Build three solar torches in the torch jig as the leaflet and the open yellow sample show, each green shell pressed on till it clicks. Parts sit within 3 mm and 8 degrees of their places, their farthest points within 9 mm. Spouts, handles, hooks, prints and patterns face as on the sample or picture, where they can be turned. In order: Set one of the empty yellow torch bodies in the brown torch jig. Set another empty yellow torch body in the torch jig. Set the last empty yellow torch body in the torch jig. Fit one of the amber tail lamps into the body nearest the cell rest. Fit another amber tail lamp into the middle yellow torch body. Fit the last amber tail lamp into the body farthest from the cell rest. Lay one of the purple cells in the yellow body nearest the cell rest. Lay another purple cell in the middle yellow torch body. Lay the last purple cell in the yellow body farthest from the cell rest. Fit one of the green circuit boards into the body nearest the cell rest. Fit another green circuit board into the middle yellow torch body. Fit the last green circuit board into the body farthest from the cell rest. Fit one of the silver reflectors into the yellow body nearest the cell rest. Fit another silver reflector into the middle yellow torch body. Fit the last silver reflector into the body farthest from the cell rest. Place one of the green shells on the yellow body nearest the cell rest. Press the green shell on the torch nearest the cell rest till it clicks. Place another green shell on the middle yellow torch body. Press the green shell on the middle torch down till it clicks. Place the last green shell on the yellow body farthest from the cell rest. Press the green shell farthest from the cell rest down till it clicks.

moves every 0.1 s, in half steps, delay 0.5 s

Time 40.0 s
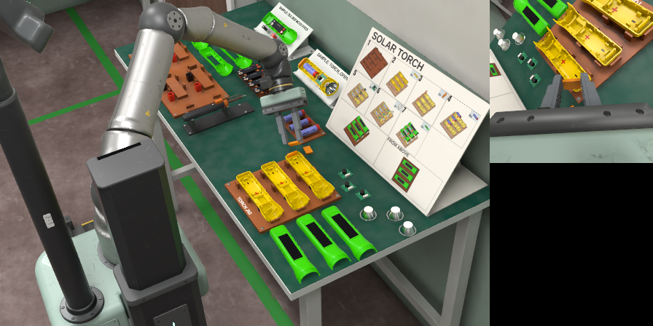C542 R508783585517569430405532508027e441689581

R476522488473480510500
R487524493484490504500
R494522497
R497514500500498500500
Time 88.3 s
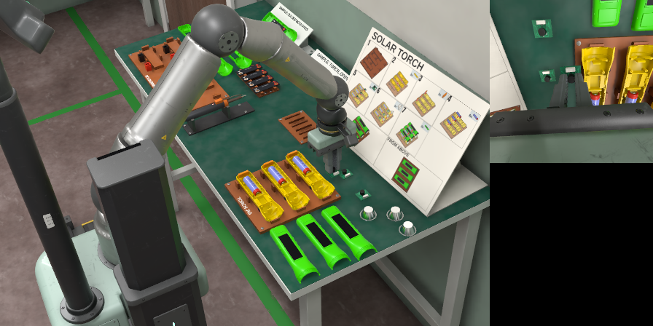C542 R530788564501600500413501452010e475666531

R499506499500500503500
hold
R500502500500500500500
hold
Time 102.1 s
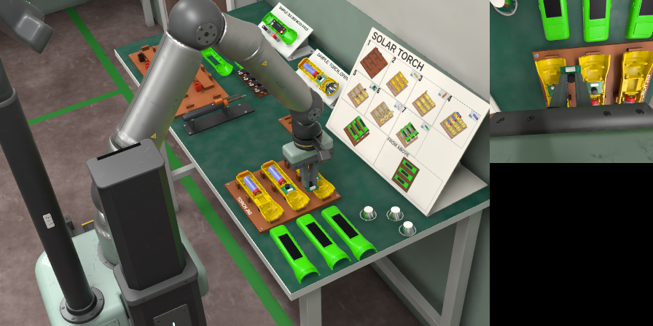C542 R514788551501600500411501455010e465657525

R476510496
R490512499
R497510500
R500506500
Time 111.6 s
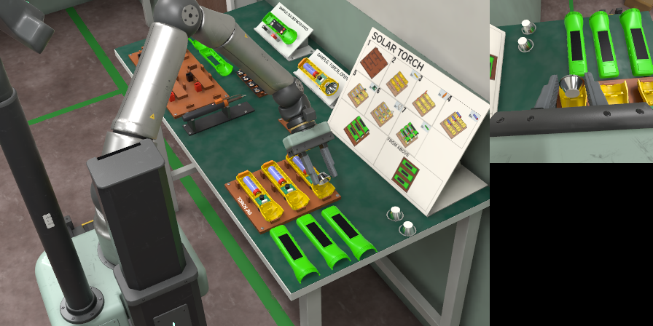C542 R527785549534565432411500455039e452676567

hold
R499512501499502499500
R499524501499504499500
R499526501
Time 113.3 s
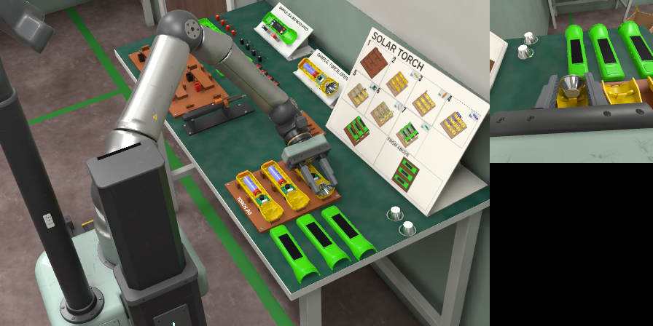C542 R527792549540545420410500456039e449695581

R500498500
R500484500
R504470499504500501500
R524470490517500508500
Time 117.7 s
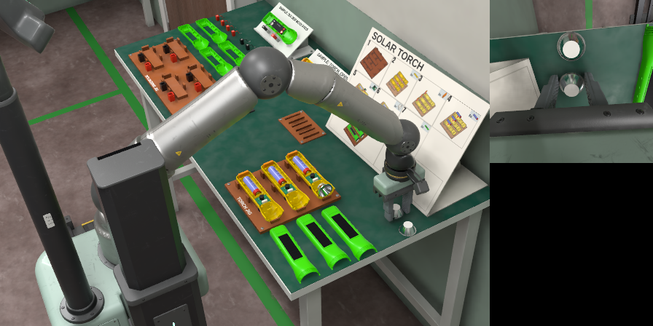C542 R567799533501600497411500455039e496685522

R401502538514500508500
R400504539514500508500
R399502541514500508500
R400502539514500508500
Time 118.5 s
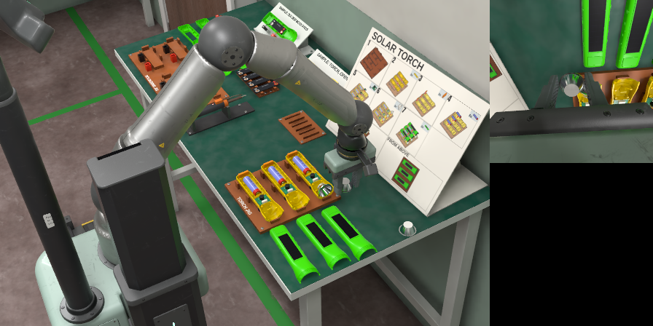C542 R533787547493599514411500455039e477663517

R452508518
R470514513504500504500
R485520507
R496520501
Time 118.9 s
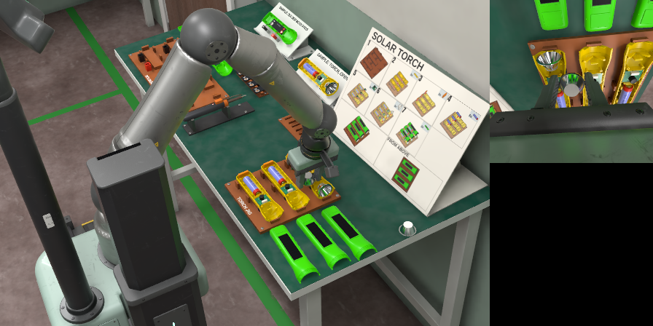C542 R514787554489597523411500455039e472659515

R499516501
R500512500
R501508499
R501502499
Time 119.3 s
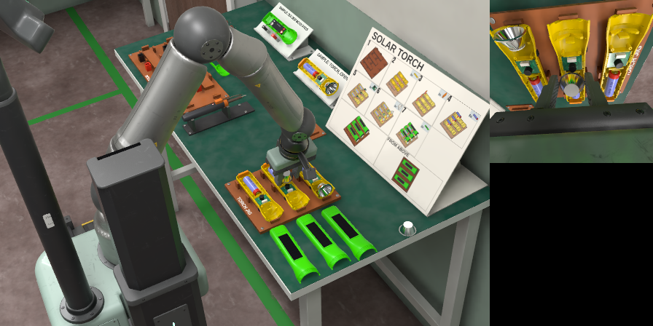C542 R503789558486595528411500455039e471658513

R501490499499500499500
R501478496493500496500
R505474486476500488500
R511478477459500479500e436476563
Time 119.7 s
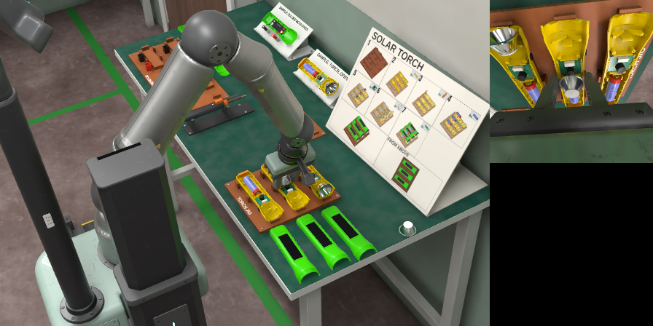C542 R502793559485595529411500454039e473660514

R512484473449500475500e440486570
R515490467443500472500e451498576
R519492469440500470500e457508587
R519494469439500468500e460522598
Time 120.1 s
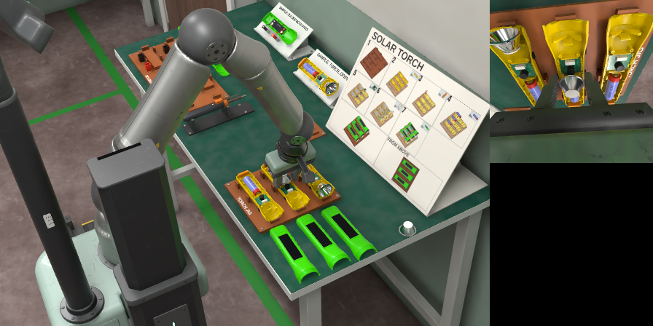C542 R503790557488596525411500455039e467656518

R518494467439500468500
R518492467440500467500
R518492470443500470500
R517494474449500472500
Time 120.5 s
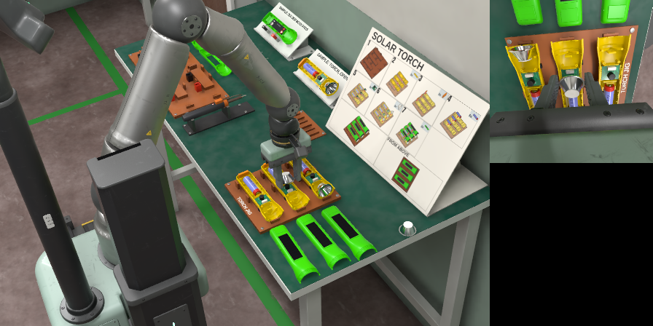C542 R505787551506599486411499454039e456655534

R513498481463500481500
R506504489480500489500
R503506494491500494500
R501506499
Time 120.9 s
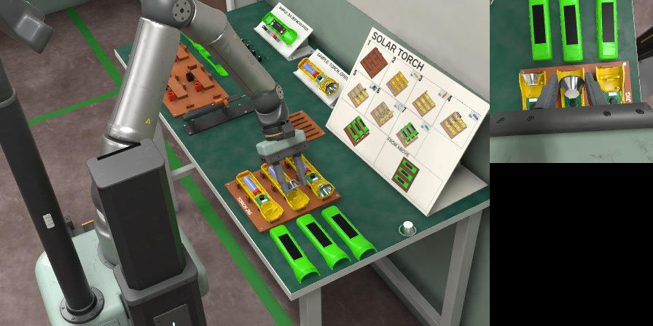C542 R509786545525583450411500455039e450661550

hold
hold
hold
R499512501500498500500
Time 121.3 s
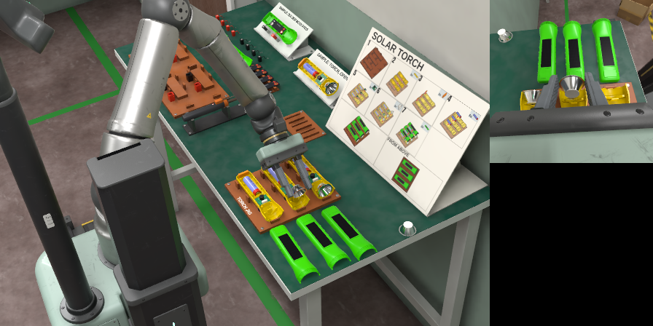C542 R511785541536561430411500455039e447671565

R499524501501496501500
R500526500
R500522497
R500514500
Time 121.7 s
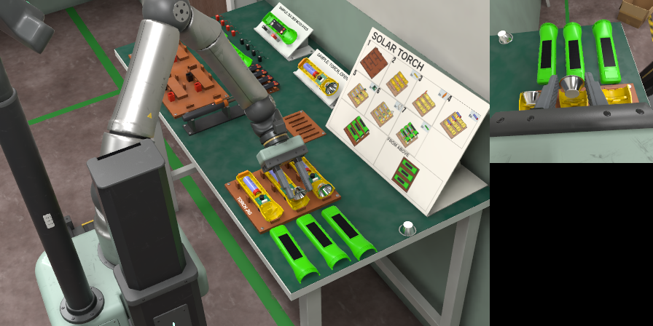C542 R512786540536560429411501455039e447673566

R500506500496500499500
R499502501481500490500
R499500504470500485500
R499498504479500488500
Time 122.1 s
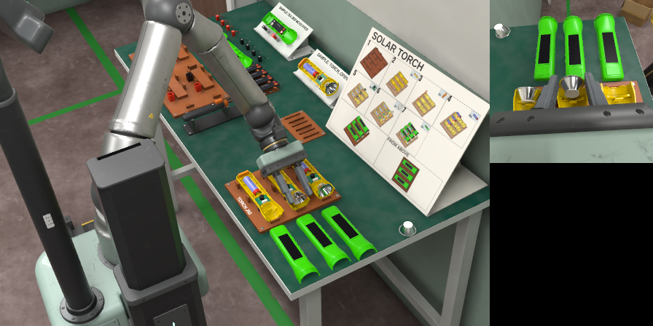C542 R511790540537561430412500453039e448675568

R500500500491500494500
hold
R500500500
R500500500501500501505
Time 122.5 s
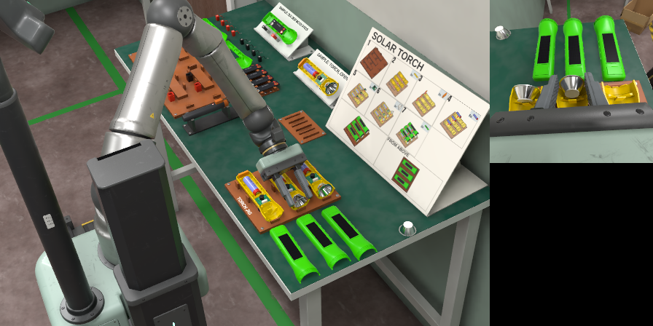C542 R511792541540552424412500453039e447680572

hold
hold
hold
hold
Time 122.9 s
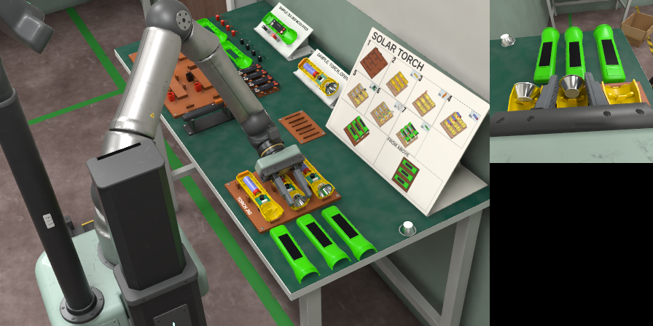C542 R511792541542545421412500453039e445685577

R500484500
R504470499501500501500
R523468491510500504500
R546476484520500511508
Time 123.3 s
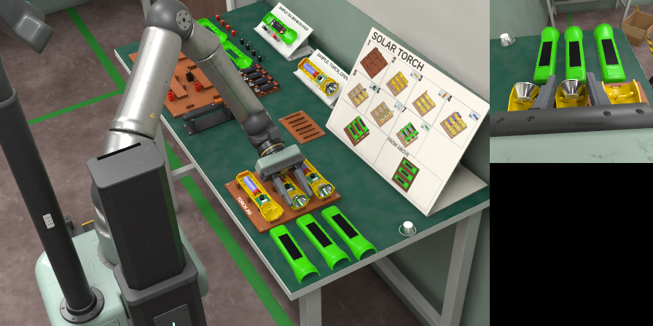C542 R511792541542545421412500453044e446685577

R569490475531500517500
R586504472538502521500
R593510468541502521500
R593510468541500521500
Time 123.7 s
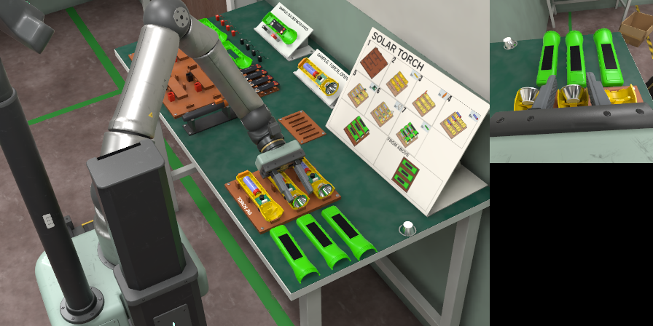C542 R512788541542547422412500453044e445682575

R592510469541500521500
R593510471541500521500
R593510471543500522500
R592510469544500521500
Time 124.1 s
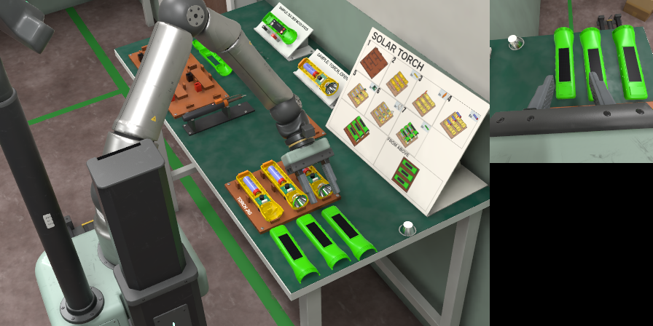C542 R531787534531573439411500454052e461671556

R587510471541500518500
R580510472538500518500
R563512478530500515500
R545514485523500511500
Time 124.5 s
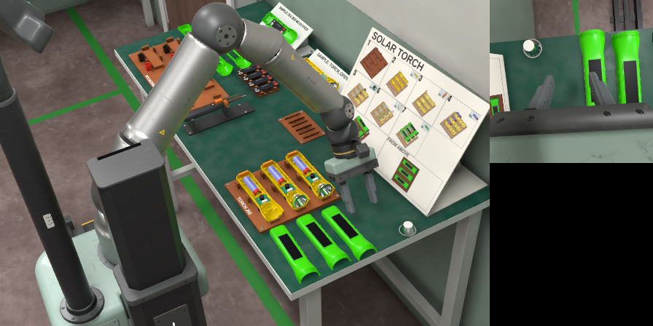C542 R549788528519590461411500455052e475670539

R523516497513500507500
R510516498506500503500
R503512500
hold
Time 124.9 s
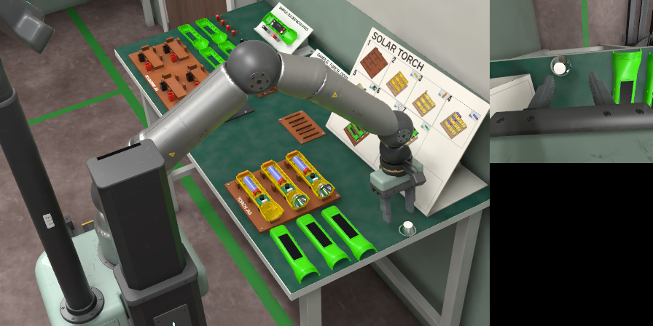C542 R568790521506599489411500455052e491677514

R500504500
R499502501
hold
hold
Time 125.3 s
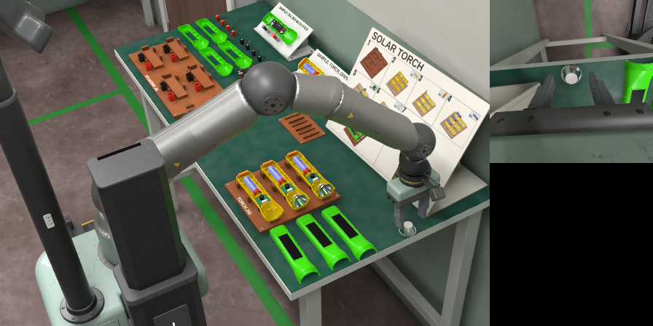C542 R573793520502600498411500455052e498684507

R500512500
R499524501
R499530501
R500530500
R500526500
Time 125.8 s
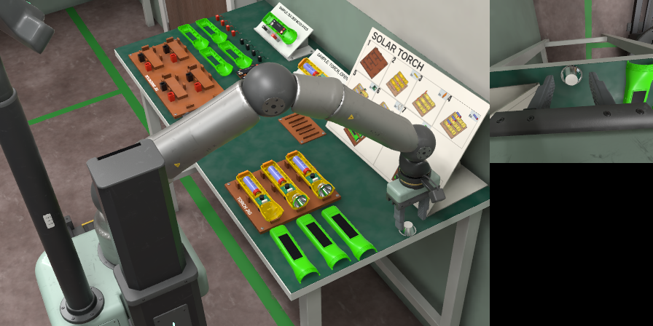C542 R573794520502600498411500455052e498685507

R500518500
R500508500
R500504500
hold
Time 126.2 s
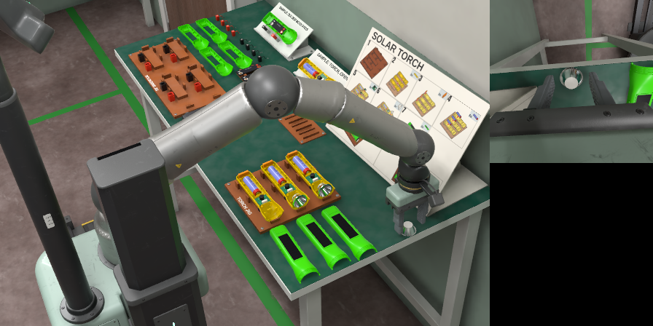C542 R572798521502600498411500455052e499687507

R500502500500500500485
hold
hold
hold
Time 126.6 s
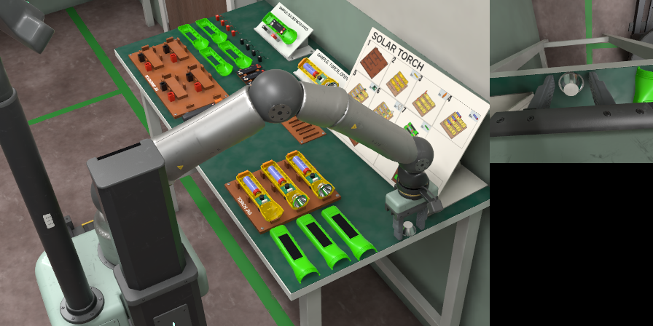C542 R572802521502600498411500455052e501689507

hold
hold
R501488501
R501468501
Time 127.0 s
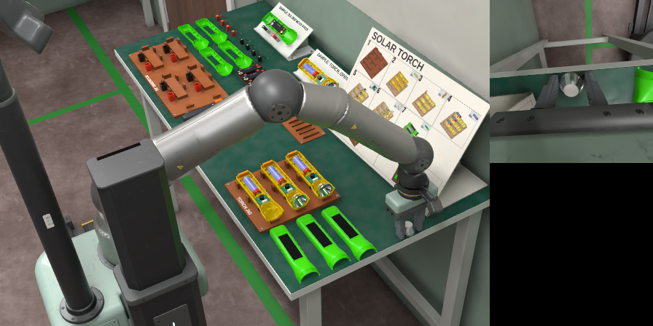C542 R572802520501600498411500455039e501689507

R494440503
R483426506501500501500
R455440515506500503500
R428466525507500504500
R410486532509500506500
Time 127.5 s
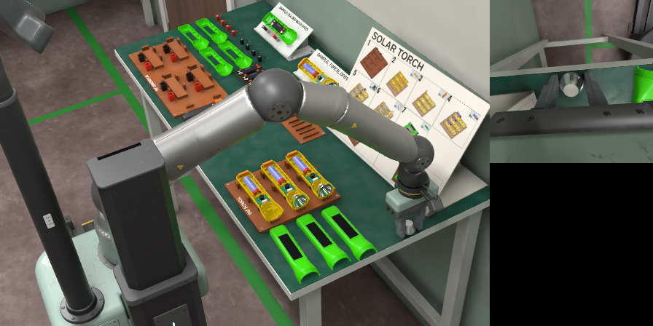C542 R572801521501600498411500455039e500689507

R403498534510500507500
R401502532511500506500
R401502535511500506500
R399502535510500507500
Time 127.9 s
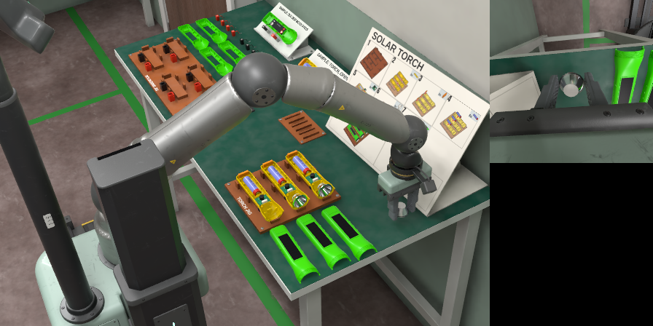C542 R565787523500600500411501455039e494679506

R400502534510500507500
R400502534513500507500
R400502534513498507500
R401502535510498507500
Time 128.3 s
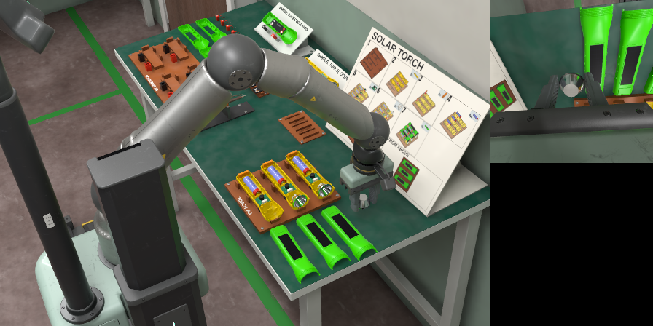C542 R544787530497600508411501455039e484668505

R403502534510500507500
R404502532510500507500e474482486
R411500531509500506500
R423500528509500506500
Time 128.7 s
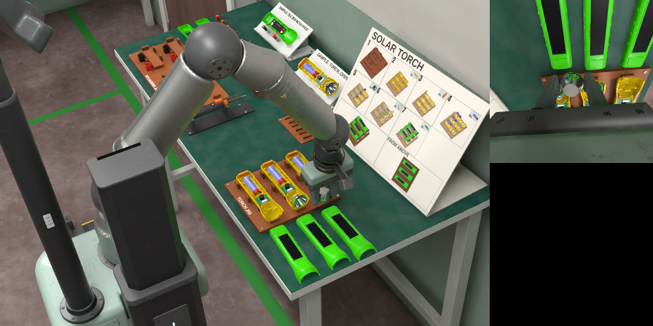C542 R521787538492598517411501455039e475660504

R437502522507500504500
R455508515506500503500
R470514510504500501500
R486520506
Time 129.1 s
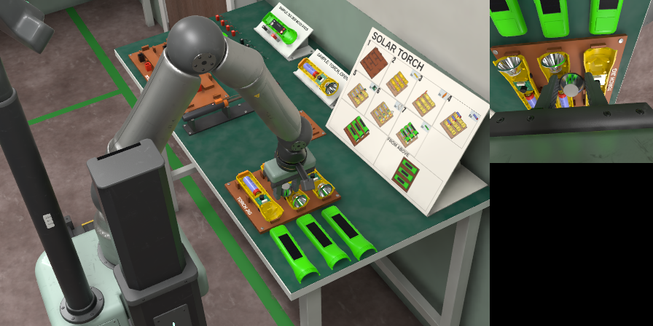C542 R500788545488596524411500454039e468655502

R496520501501500501500
R500516500
R501510499
R500506500
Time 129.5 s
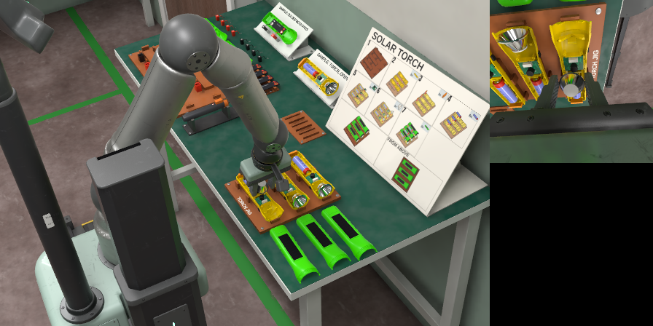C542 R487789550486595528411500455039e465654501

hold
R500490500499500499500
R501476496493500496500
R505472486474500489500e441468549
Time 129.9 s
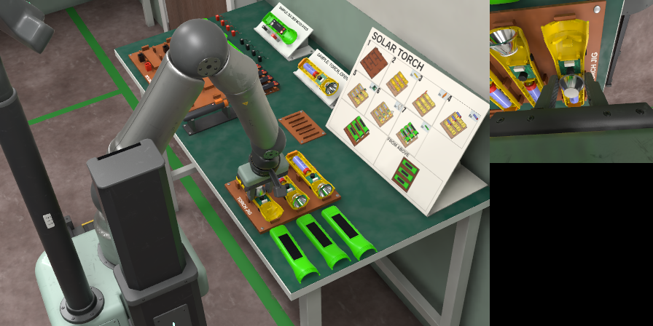C542 R486793550485595529411500455039e469656501

R511478477457500481500e430468574
R514486474449500475500e440480578
R514490472447500474500e458492571
R518492470446500472500e473502574
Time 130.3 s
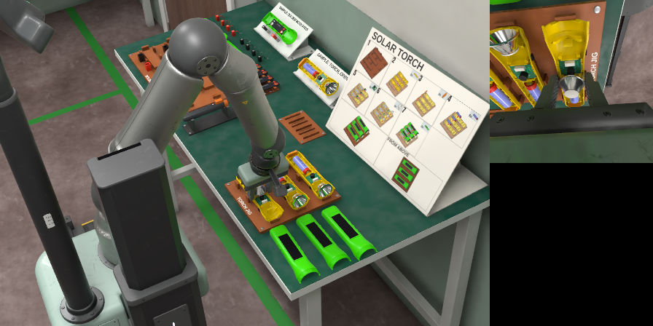C542 R486791550486595528411500455039e469656501

R519494469443500470500e484514582
R519494469440500467500e494524589
R518494467439498468500e497536598
R519492469443498470500
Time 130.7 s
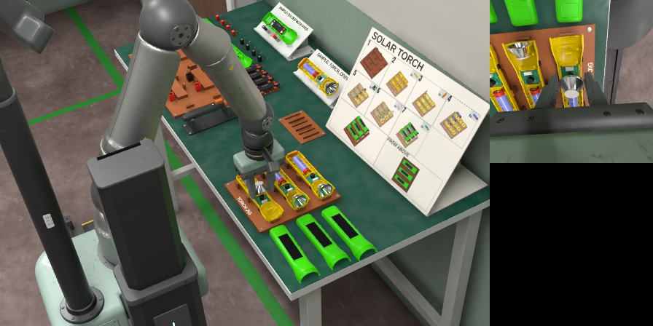C542 R488787545500600497411499455039e456650514

R517492472447500471500
R511498480460500478500
R507506490477500489500
R503506494490500496500
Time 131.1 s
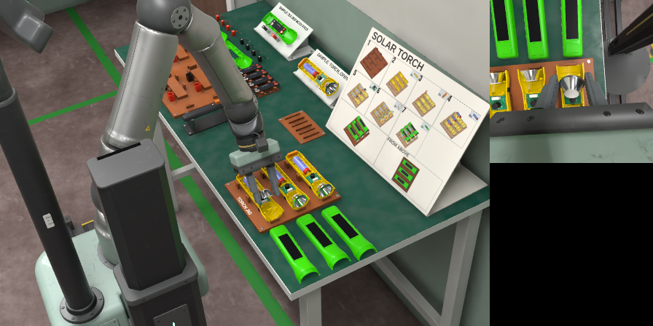C542 R492786538522587456411500455039e452653531

R500506497496500499500
hold
hold
hold
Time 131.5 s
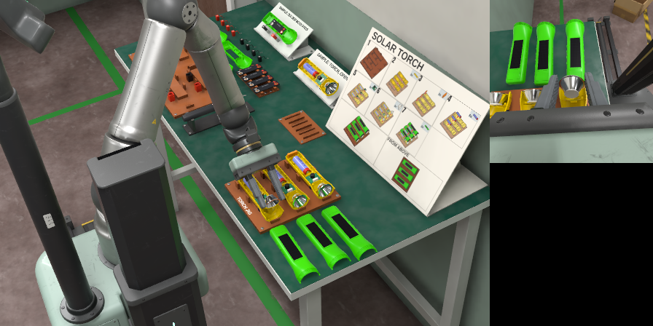C542 R495785533536563431411500455039e453662550

R503512500500494500500
R503524500501490501500
R500524500501492501500
R499520499
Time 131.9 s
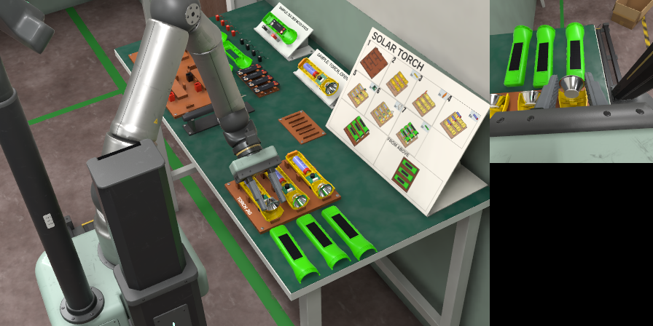C542 R495786532536560429411500455039e454665553

R500514500
R500508503497500497500
R499502501483500489500
R497500503472500483500
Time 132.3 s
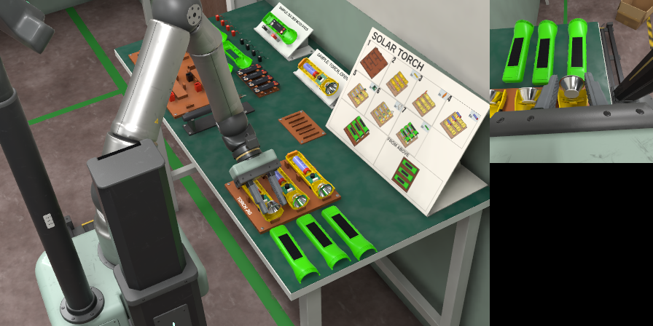C542 R496789532539561431413500451039e454666555

R499500504479500488500
hold
R500500500
R500500500500500500500
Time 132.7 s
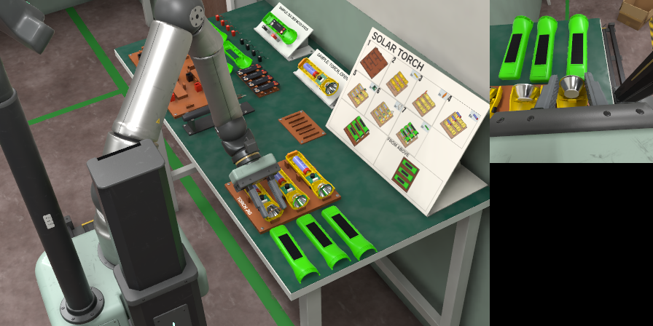C542 R495792532542555428413500450039e455671560

hold
R500500500500500500505
hold
hold
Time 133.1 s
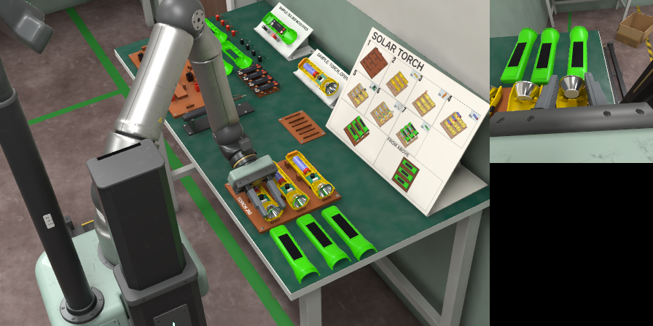C542 R495792533545546423413500450039e454676566

hold
R500486500
R503470497503500503500
R517468488517502511500
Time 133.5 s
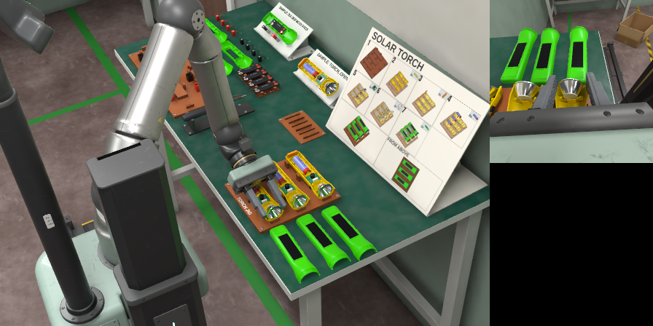C542 R495792533545545423413500450044e454677566

R532476481533502518516
R544490473546502525500
R549504470554502530500
R553510468558504532500
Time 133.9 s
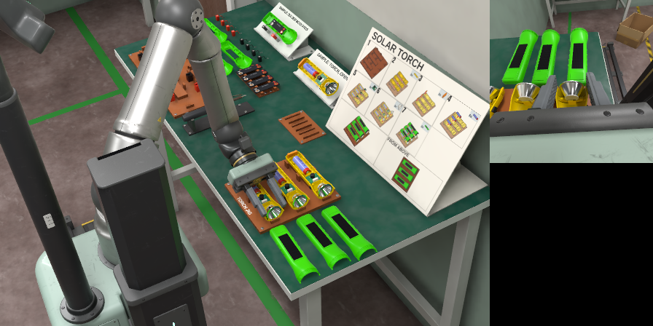C542 R495789533545546423413500450044e454675565

R553510468558504532500
R551508471554502528500e533482398
R546506473548500525500e536494409
R539508477543500522500e543506408
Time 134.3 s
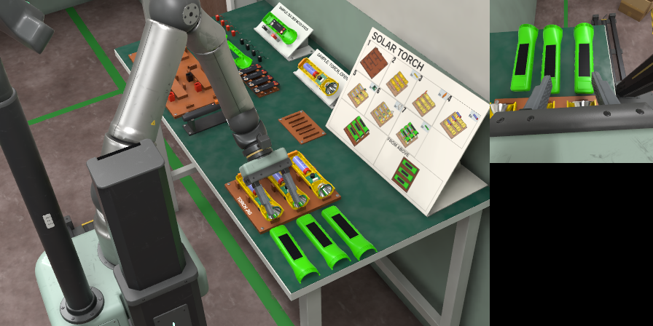C542 R503786528534571439413500452060e455662547

R535512478537502519500e546516408
R527514484528500514500e539518426
R513516493517500508500
R503512497
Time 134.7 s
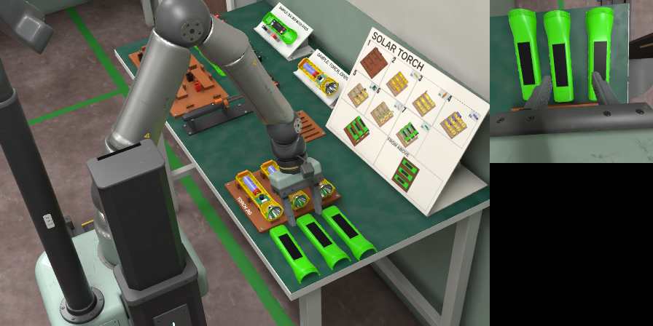C542 R514788521514596474411500454060e461654523

R500508500
R500504500
hold
hold
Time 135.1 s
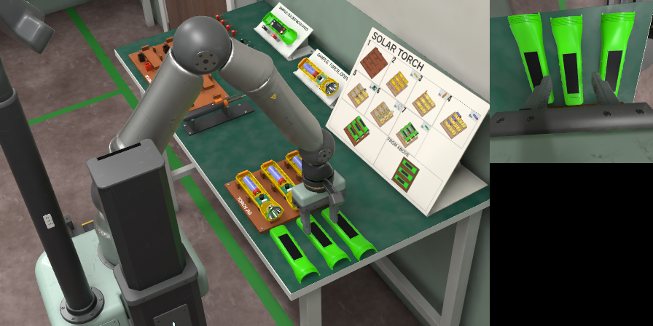C542 R521790517501600499411500455060e470657504

R499514501
R499526501
R500536500
R500536500
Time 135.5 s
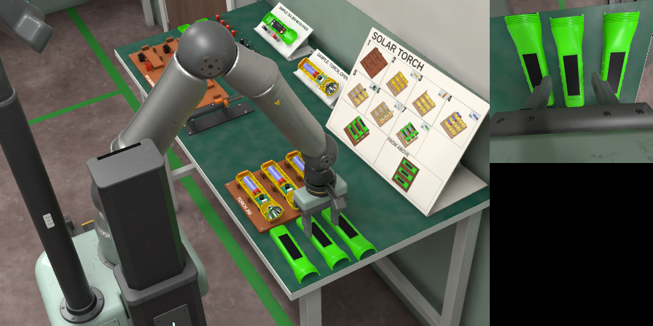C542 R521792517500600500411500455060e473658502

R500530500
R500520500
R500510500
R500504500
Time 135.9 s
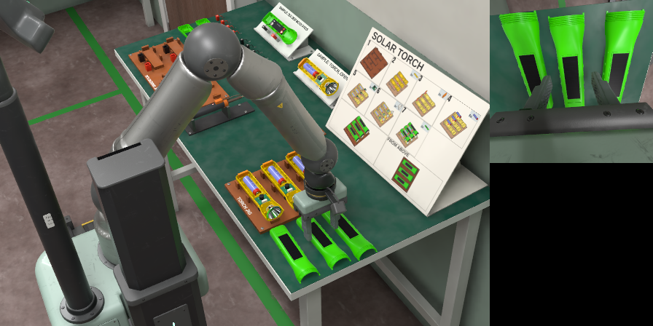C542 R521796518500600500411500455060e475660503

R500502500
R500502500500500500474
hold
hold
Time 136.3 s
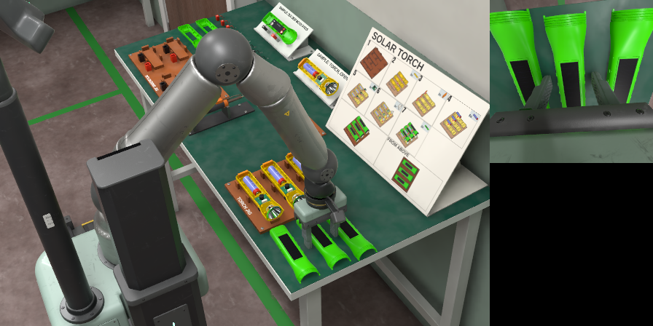C542 R521802517500600500411500455060e479663504

hold
hold
R500500500500500500492
hold
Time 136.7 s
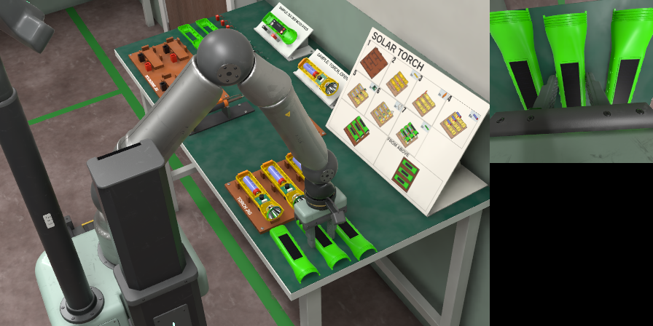C542 R521802518500600500411500455040e480664504

hold
R500482500
R500464500
R500438506
R499424518
R495436548
R494464578
R493484596
